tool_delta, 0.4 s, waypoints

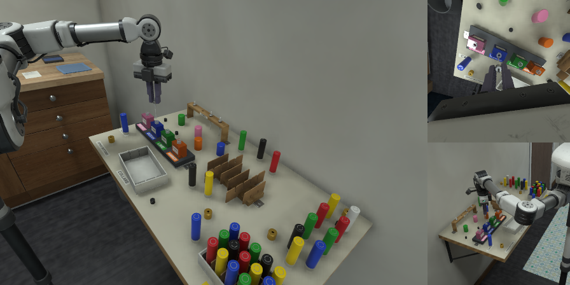R -178 357 769, 0 100 0, 97 0 -25, 13. Base. Camera 521, 4 56 83, 100 -7 0

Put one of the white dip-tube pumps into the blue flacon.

R500502520500500500487 B500500500
